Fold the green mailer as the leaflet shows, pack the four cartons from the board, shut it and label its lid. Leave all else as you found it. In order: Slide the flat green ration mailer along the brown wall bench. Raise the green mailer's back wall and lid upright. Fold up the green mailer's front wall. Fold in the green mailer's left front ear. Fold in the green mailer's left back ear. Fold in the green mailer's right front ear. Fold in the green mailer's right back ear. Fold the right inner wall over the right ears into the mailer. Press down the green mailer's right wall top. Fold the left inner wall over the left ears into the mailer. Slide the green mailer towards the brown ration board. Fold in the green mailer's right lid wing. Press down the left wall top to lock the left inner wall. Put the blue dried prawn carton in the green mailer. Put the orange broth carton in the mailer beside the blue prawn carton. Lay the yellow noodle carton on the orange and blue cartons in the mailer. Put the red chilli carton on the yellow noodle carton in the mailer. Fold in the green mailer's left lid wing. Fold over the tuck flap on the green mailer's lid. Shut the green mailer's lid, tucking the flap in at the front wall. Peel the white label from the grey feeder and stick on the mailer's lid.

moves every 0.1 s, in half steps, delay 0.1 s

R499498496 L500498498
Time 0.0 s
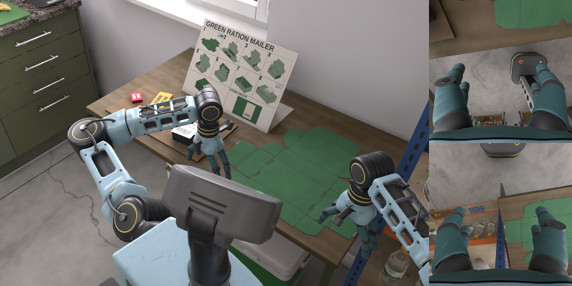C542 R583703392500600500434500575112t519434631i519566631m481566631r481434631e602659318 L498708451500600500566500425112t519566631i519434631m481434631r481566631e425666431

R499494496 L499492496
R499480496e498482502 L499478496e502480502
R500460498e498464502 L499460496e502462502
R500444498e498448502 L499444496e502448502
R499438496e498444502 L499438496e502442502
R499440496e498444502 L500440498e502442502
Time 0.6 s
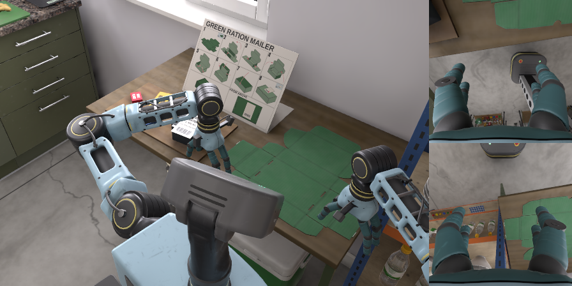C542 R583697392500600500434500575112t519434631i519566631m481566631r481434631e602652318 L498701451500600500566500425112t519566631i519434631m481434631r481566631e426659431

R499452496e500450502 L500452498e502446502
Re500466500 L500470498e500460500
hold
R500496498
hold
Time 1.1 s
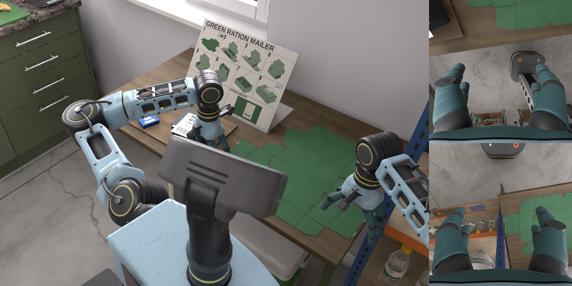C542 R583689392500600500434500575112t519434631i519566631m481566631r481434631e602645318 L498694451500600500566500425112t519566631i519434631m481434631r481566631e425652431

hold
hold
B500501501
B501508507
B502521518
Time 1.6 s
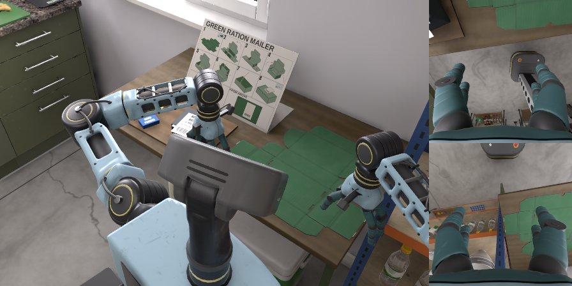C542 R583689392500600500434500575112t519434631i519566631m481566631r481434631e601645320 L498694452500600500566500425112t519566631i519434631m481434631r481566631e424652431

B503535530
B503543538
R489498508 B503545540
B503541536
B503531527
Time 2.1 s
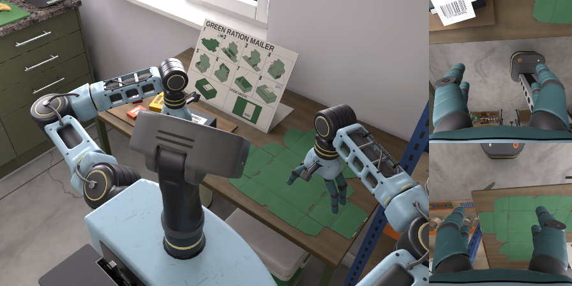C542 R560689420500600499425501566112t519434631i519566631m481566631r481434631e587645351 L468695468500600499575500434112t519566631i519434631m481434631r481566631e396652438

B502516514
hold
hold
hold
hold
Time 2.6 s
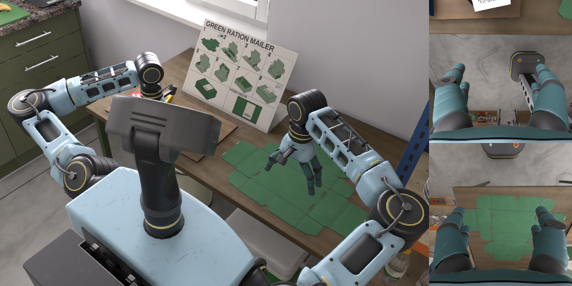C542 R554689425500600500423500563112t519434631i519566631m481566631r481434631e584645356 L461693471500600500577501436112t519566631i519434631m481434631r481566631e391652440

hold
hold
hold
hold
L501498496
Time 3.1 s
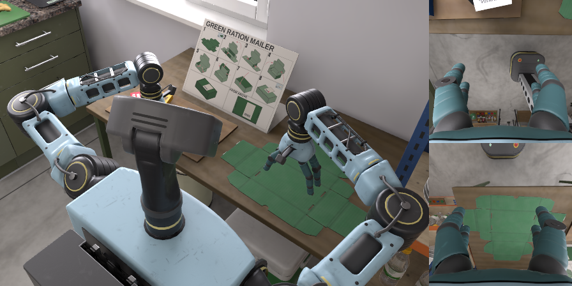C542 R553689426500600500423500563112t519434631i519566631m481566631r481434631e584645357 L459694472500600500577500437112t519566631i519434631m481434631r481566631e391652440

L503500508504502499500
L513504528515508496500
L529504556531518493500
L550500587551530492500
L571490618569546491500
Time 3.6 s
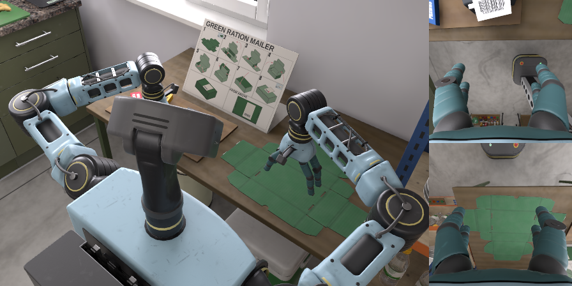C542 R553689426500600500423500563112t519434631i519566631m481566631r481434631e584645357 L462695478502600510574505432112t519566631i519434631m481434631r481566631e393651441

L593472643590564494500
L617446654607584499500e541470526
L644414645625604507500e543470526
L673382619636620517500e544470525
L695360570646632528500e548472525
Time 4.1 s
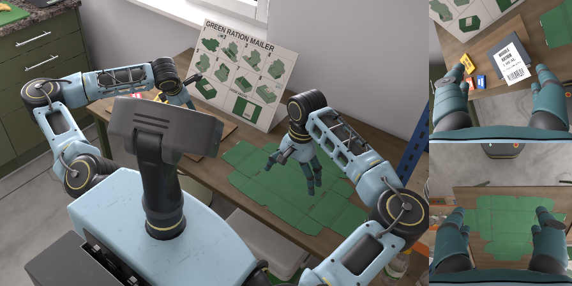C542 R553689426500600500423500563112t519434631i519566631m481566631r481434631e584645357 L484686509523574564533556424112t519566631i519434631m481434631r481566631e401644446

L709350516654638537500e552474524
L706352459657638544500e552478522
L685364416655630546500e548482519
L654382395647618546500e543484516
L614404391637604545500
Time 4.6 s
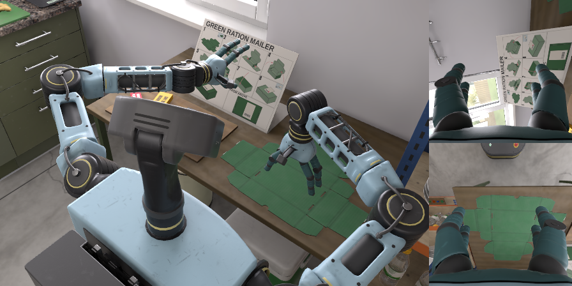C542 R553689426500600500423500563112t519434631i519566631m481566631r481434631e584645357 L525655510577514562471595515112t519566631i519434631m481434631r481566631e411639451

L578426405623586546500
L549448425608568544500e526494508
L526466449589552541500e521498507
L511484470570536535500e517498505
L503494483551524528500
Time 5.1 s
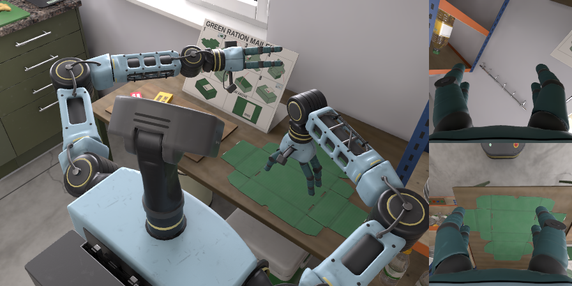C542 R553689426500600500423500563112t519434631i519566631m481566631r481434631e584645357 L540642493597511520477542588112t519566631i519434631m481434631r481566631e416637452

L500496490533514517500
L499496494518508509500
L499498496
hold
hold
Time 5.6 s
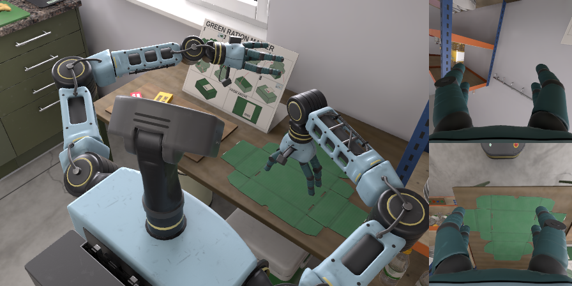C542 R553689426500600500423500563112t519434631i519566631m481566631r481434631e584645357 L540642492597518514482522596112t519566631i519434631m481434631r481566631e417636452

hold
hold
hold
L499496492
hold
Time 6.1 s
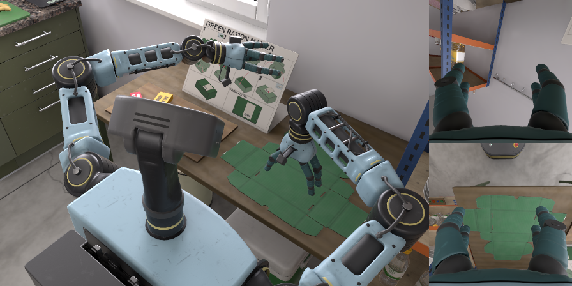C542 R553689426500600500423500563112t519434631i519566631m481566631r481434631e584645357 L540642492597518514482522596112t519566631i519434631m481434631r481566631e417636452

hold
hold
L501498496
hold
hold
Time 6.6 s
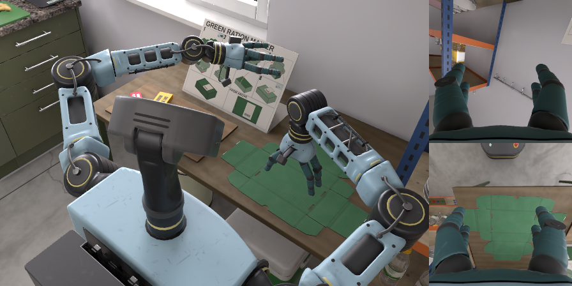C542 R553689426500600500423500563112t519434631i519566631m481566631r481434631e584645357 L540642492597518514482522596112t519566631i519434631m481434631r481566631e416636452

R500500498
R507500507506504497500
R520504523513510492500
R539506544526516484500
R561504567539522476500
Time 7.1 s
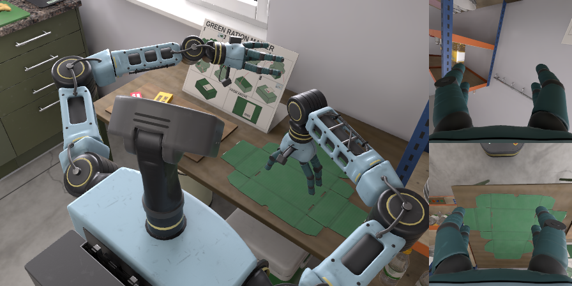C542 R555690429503600503425500566112t519434631i519566631m481566631r481434631e583645357 L540642492597518514482522596112t519566631i519434631m481434631r481566631e416636452

R583498590554526467500
R602484609567528461500
R617464623580526455500
R624438630589520450500
R620410629597508444500e505500493
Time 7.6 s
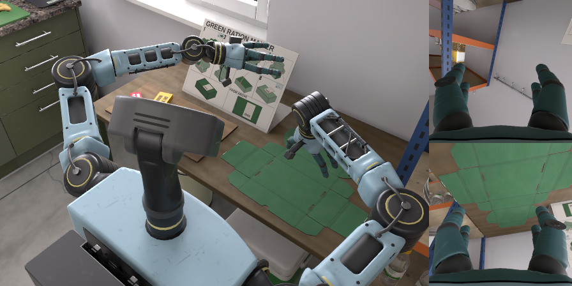C542 R574687451529587540436487576112t519434631i519566631m481566631r481434631e584646357 L540642492597518514482522596112t519566631i519434631m481434631r481566631e416636452

R600386624600492438500e505500493
R572370612597474434500e506496489
R531368596588456431500e507502491
R490382578572440430500e507504491
R453412560552428429500e507506491
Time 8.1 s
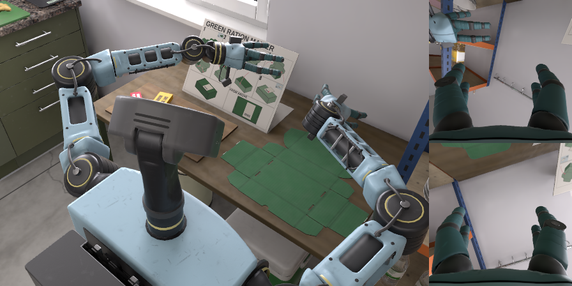C542 R590663477545528585419472552112t519434631i519566631m481566631r481434631e585645355 L540642492597518514482522596112t519566631i519434631m481434631r481566631e416636452

R425456540529420429500e507508493
R412506522507420430500e505504493
R417554503487424431500e505504493
R433594486469432434500e505506493
R457620472456444436500
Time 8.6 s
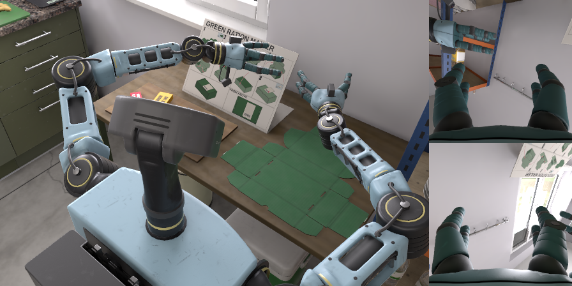C542 R575658484500503600401512500112t519434631i519566631m481566631r481434631e586645354 L540642492597518514482522596112t519566631i519434631m481434631r481566631e416636452

R484632464448456439500e503508495
R509630456447468446500e504508497
R527618455450480453500e502508500
R536598456457490460500e502506500
R535574462467494469500
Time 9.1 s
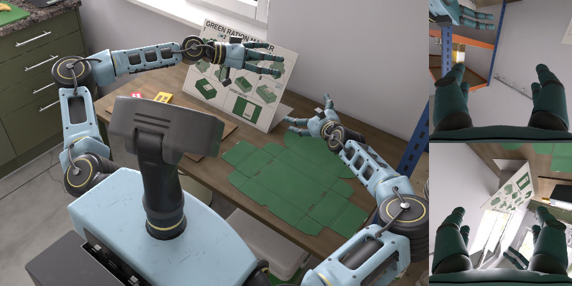C542 R573685477482539590417542465112t519434631i519566631m481566631r481434631e587645352 L540642492597518514482522596112t519566631i519434631m481434631r481566631e416636452

R526546472476498477500
R516526483
hold
hold
L499498496
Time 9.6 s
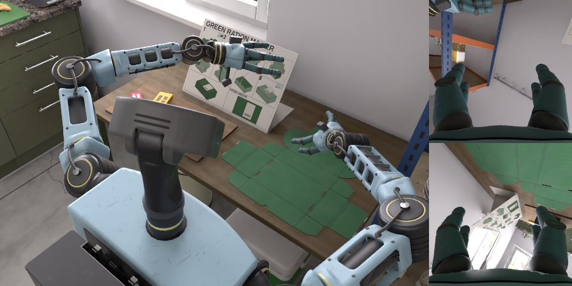C542 R578693473486553584423547458112t519434631i519566631m481566631r481434631e587645352 L540642492597518514482522596112t519566631i519434631m481434631r481566631e416636452

hold
hold
hold
hold
R497496494
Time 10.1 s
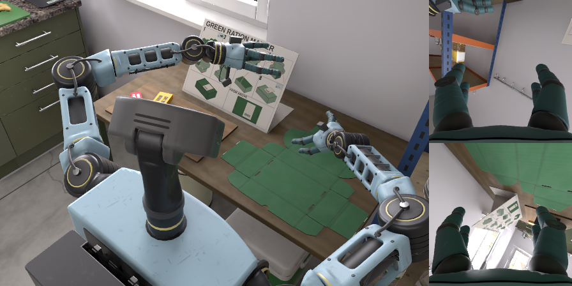C542 R578693473486553584423547458112t519434631i519566631m481566631r481434631e586645352 L540642492597518514482522596112t519566631i519434631m481434631r481566631e416636452

R497496492
hold
hold
hold
hold
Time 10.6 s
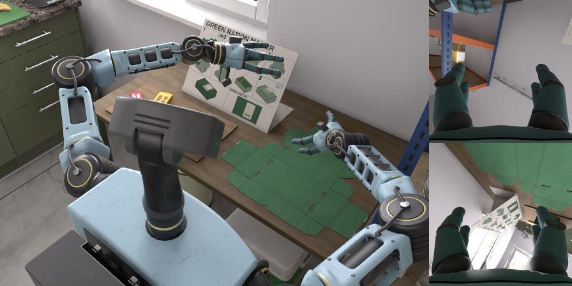C542 R578693473486553584423547458112t519434631i519566631m481566631r481434631e587644352 L540642492597518514482522596112t519566631i519434631m481434631r481566631e416636452

R527514480495506483500 L504538510519504517500
R553528461488514465500e473424508 L506574523538508533500
R568534453488518459500e453402522 L507590529545510540500
R564532454488516461500e455420521 L506582527542510536500
R558528456488514465500e493478495 L504574526538508533500
